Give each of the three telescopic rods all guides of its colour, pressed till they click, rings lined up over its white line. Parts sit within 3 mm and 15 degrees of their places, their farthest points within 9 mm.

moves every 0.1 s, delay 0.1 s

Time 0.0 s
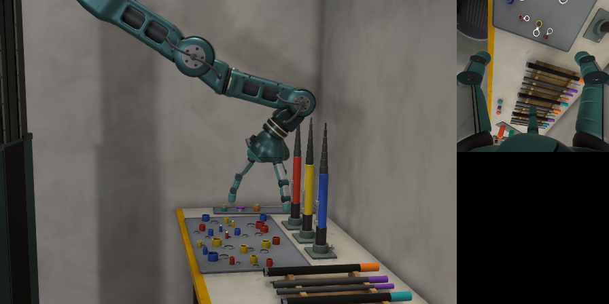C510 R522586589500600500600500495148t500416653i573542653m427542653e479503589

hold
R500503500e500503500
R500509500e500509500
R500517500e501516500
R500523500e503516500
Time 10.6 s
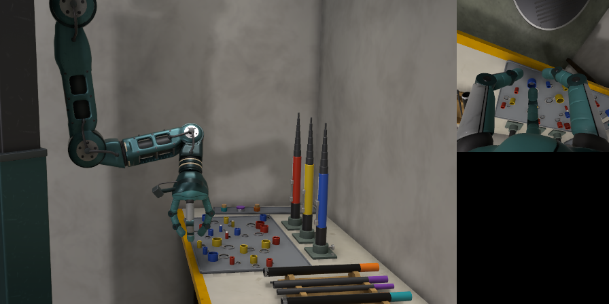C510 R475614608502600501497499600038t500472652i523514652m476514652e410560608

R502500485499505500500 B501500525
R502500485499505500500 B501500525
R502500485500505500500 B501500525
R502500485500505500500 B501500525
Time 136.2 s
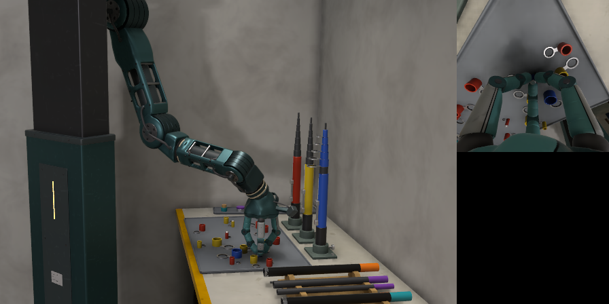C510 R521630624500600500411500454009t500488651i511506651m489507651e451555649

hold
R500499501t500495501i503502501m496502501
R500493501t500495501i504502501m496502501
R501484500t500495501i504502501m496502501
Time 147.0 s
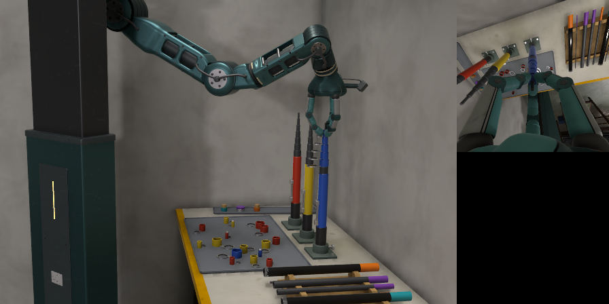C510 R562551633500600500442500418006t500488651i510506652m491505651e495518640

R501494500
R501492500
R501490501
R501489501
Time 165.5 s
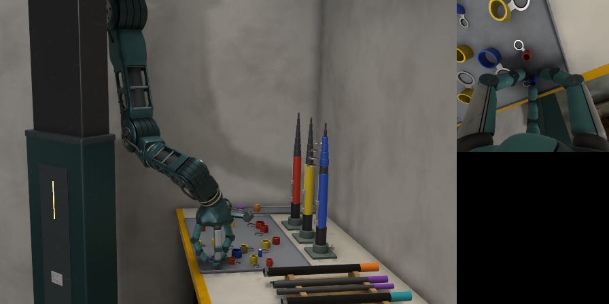C510 R490632610500600500426500433031t500476652i521512652m479512652e437558649

R501484500t500504499i494497498m506497498
R504471501t500501500i499500500m501500500
R509459504501499500500t500503499i495497498m504498498
R520449507502498500500t500500501i501501501m499501501
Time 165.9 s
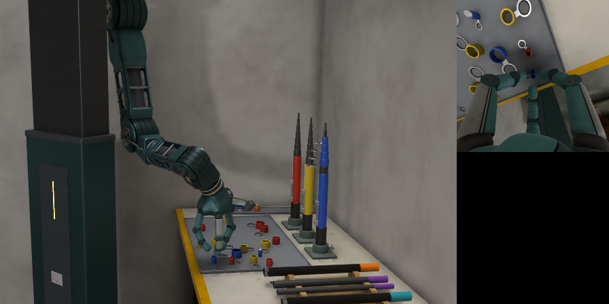C510 R491622611500600500426500433025t500478652i518510652m482510651e437558650

R530445510502498499500t500501499i498499499m502499499
R536444512502498499500t500504499i495497498m506497498
R538445513503497499500t500500501i501501501m499501501
R539446514503497499500t500499501
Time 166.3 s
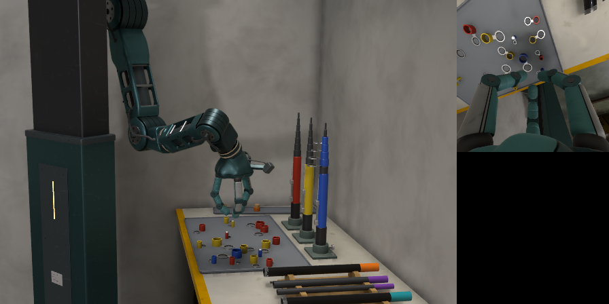C510 R504598615501600503428503430019t500481651i515509651m485509650e443556647

R539447514503497499500
R540447515503497498500
R541447515503497498500
R540448515502497499500
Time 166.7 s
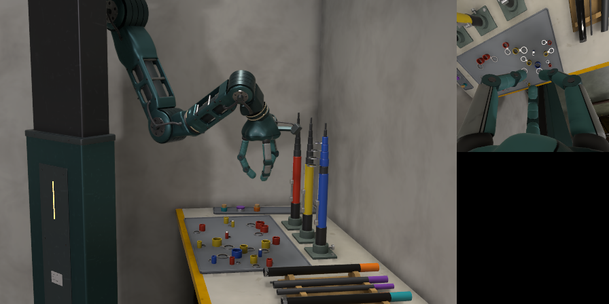C510 R522575622503600507432507427026t500479652i518510653m482511652e458550640

R541448514502497499500
R542449515502497499500
R542449515501497499500
R543452514499496500500
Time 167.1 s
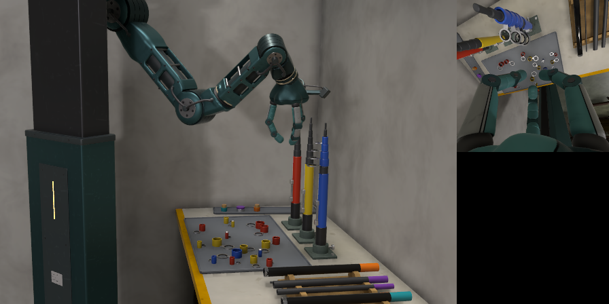C510 R540552629504599509435510424026t500479652i518510653m482511652e476537636

R544458512497495501500
R542474508494496502500
R538492504493497502500
R523510502495498501500
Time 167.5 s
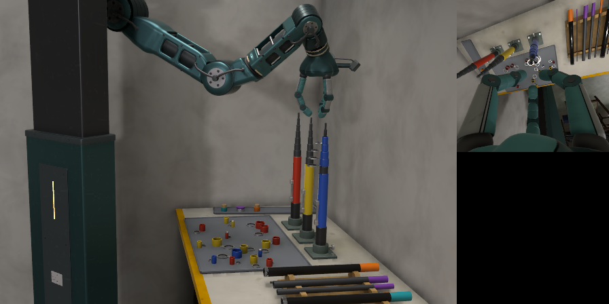C510 R558538633500600504440503420026t500479652i518510653m482511652e494517637

R509521500
R501527499499500499500
R499527499
R499524500
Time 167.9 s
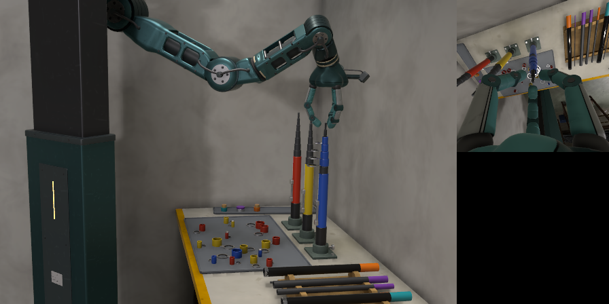C510 R563546633499600500441500419026t500479652i518511653m482511652e496515639

R500521500
R500515500
R500509500t500502500i497499500m502499500
Rt500505500i496497500m504498500
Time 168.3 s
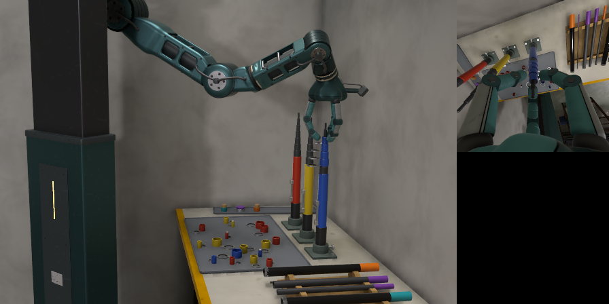C510 R563554633500600500441500419026t500479652i518510653m482511652e494519640

R499501500
Rt500505500i496498500m504497500
R500500500t500502499i497498498m503498498
Rt500505498i492496497m507496497
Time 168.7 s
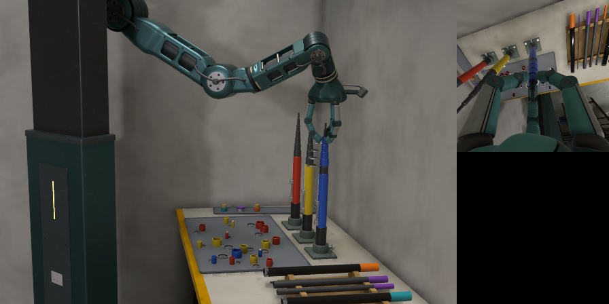C510 R562555633500600500441500419015t500484652i514508653m486508652e494519640

Rt500501499i498499499m501499499
Rt500504499i495497498m505497498
Rt500505498i493496497m507496497
hold
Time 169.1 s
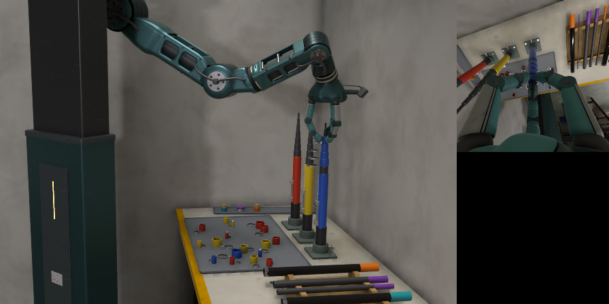C510 R562555633500600500441500419012t500486652i512507652m487508652e494519640

hold
R500498500
R500496500
R500492500
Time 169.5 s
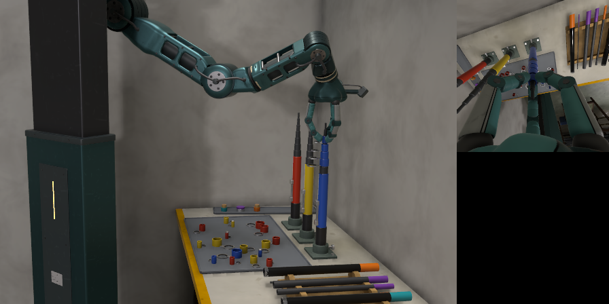C510 R562554633500600500441500419011t500486652i512507652m487507652e494519640

R500488500
R500481500
R500476500
R500474500
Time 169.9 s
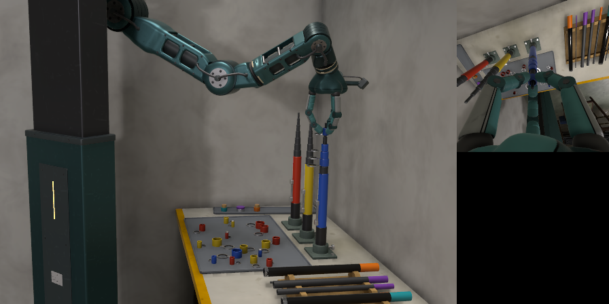C510 R563548633500600500441500419011t500486652i512507652m487507652e495517640

R500476500
R499482500
R500489500
R500495500
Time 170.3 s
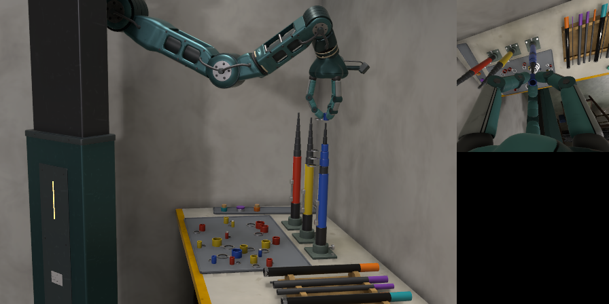C510 R563539633500600500441500419011t500486652i512507652m487507652e497512639

hold
hold
hold
R500493500
R499486501500500499500
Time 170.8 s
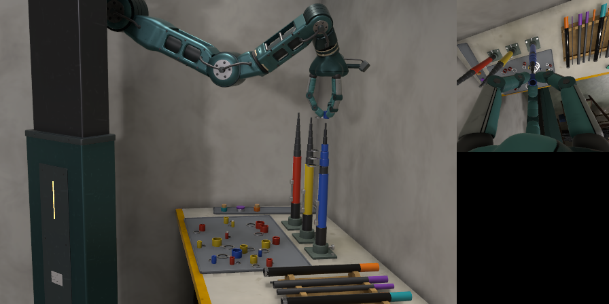C510 R563538633500600500441500419011t500486652i512507652m487507652e498512639

R495486502498500496500
R489492503496499492500
R480503505494498488500
R471515507493497487500i493496496m507496496
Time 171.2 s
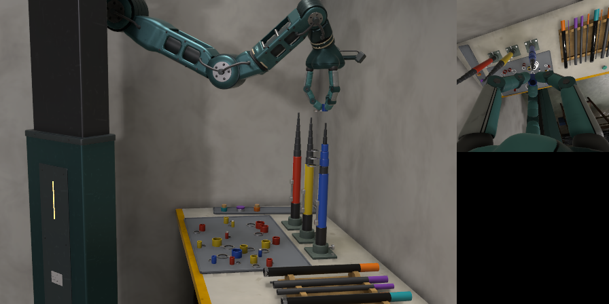C510 R561533633506600497441502419011t500486652i512507652m487507652e496514639

R463530509494495489500t500505498i492496495m508495496
R460541510495494493500t500506497i490495494m509494495
R460549510496493498500t500507497m510494495
R462553509498492502500
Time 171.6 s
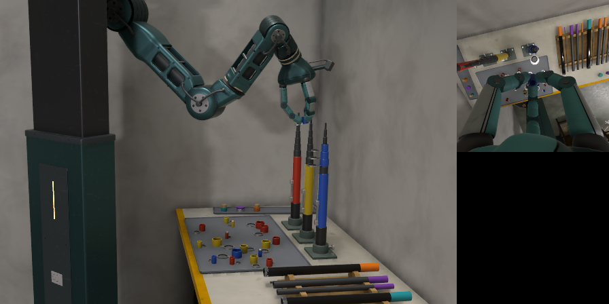C510 R546545637523597489447503415011t500486652i511506651m488507652e480537644

R464555509499491506500t500505498i492496496m508495496
R466557509500491508500t500504498i494497497m506496497
R469558509501491509500
R472559509502492510500
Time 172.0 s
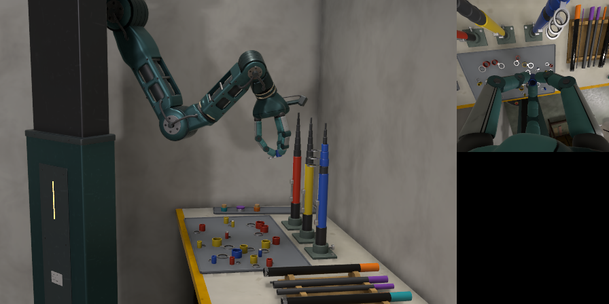C510 R530569641519598490459498409011t500486652i511506651m488507652e462550650

R475560510503493508500
R477562510503495507500
R480563510503497505500t500506498i492496496m508495496
R483562510503499504500t500506497i491495495m509494495
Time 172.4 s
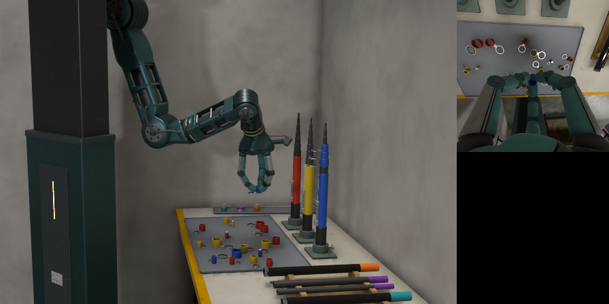C510 R518596645507600495469497405011t500486652i511507651m488507652e450556655

R488557508503500503500t500507497i490495495
R493550506503501503500m509494495
R496539504502501502500m510494495
R498528502
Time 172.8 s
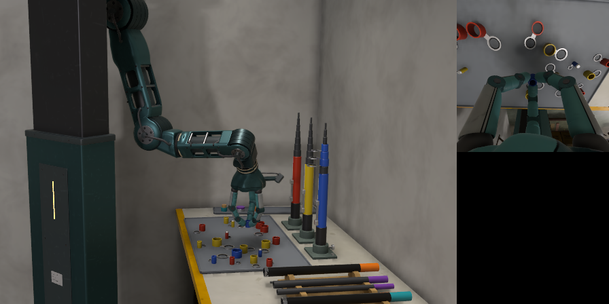C510 R513621649501600500469500405011t500486652i511506651m488507652e446557657

R500517501500500500500
R501510500t500505498i493496496m507495496
R501505500t500502499i497499499m502498499
R500502500t500499500i501500500m499500500
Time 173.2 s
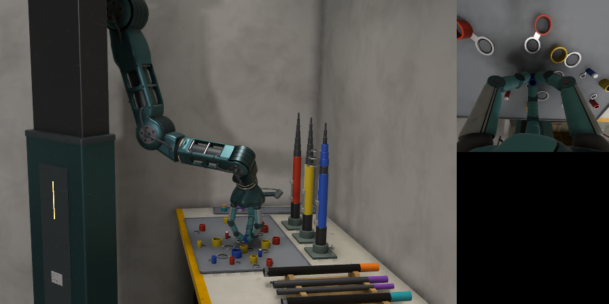C510 R512630649500600500469500405011t500486652i511507652m488507652e447557656

Rt500499500i501501500m499501500
Rt500498500i502501500m498501500
Rt500498500i502501500
Rt500497500i503502500m497502500
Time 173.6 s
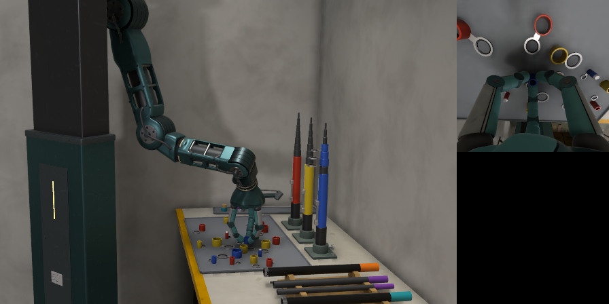C510 R512630649500600500469500405015t500484652i513508652m486508652e447557656

Rt500497500i503502500
Rt500497500i503502500
Rt500494500i506504500m495503500
Rt500494500
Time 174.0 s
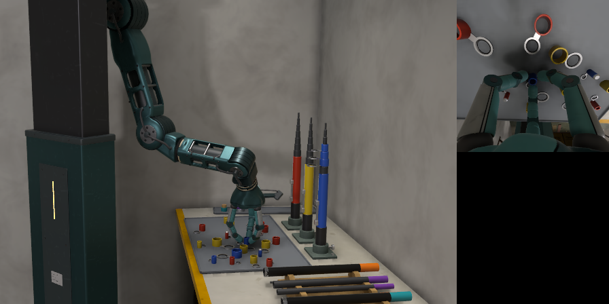C510 R512630649500600500469500405021t500481652i516509652m483510652e447557656

hold
Ri502501501
hold
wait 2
R500493500t500502501i498499500m501499501
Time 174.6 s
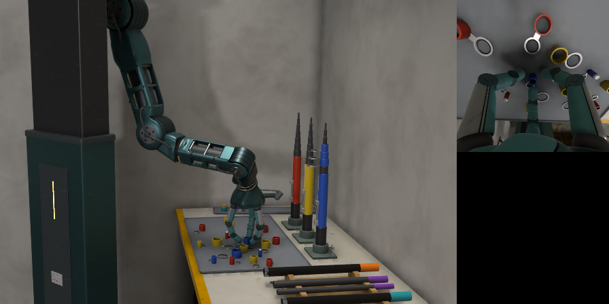C510 R512630649500600500469500405033t500475652i522513653m479512652e447557656

R501484500t500502499i496497498m503498499
R503470499t500501500i499499499m501499500
R506456497499500499500t500501500
R513444495497501496500i501501501
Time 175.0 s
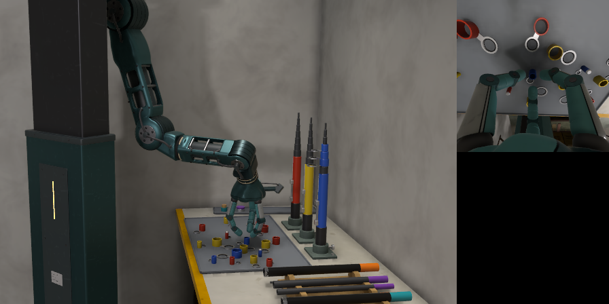C510 R513623649500600500469500405028t500477652i519511652m481511652e446557657

R518438493496502495500
R522436492496503494500
R524436491496504493500
R525436491497506492500
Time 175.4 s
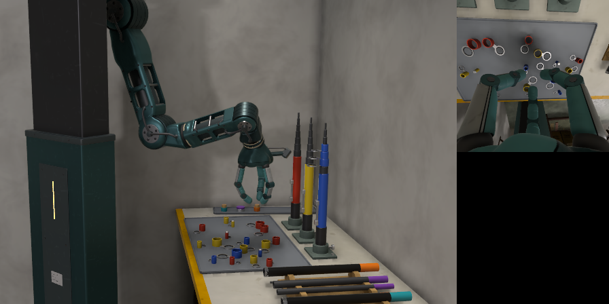C510 R520597646508600495466498406029t500477652i520512653m480511652e450556655

R527436491497508492500
R528438490498509493500
R530440489500510495500
R534441489502512497500
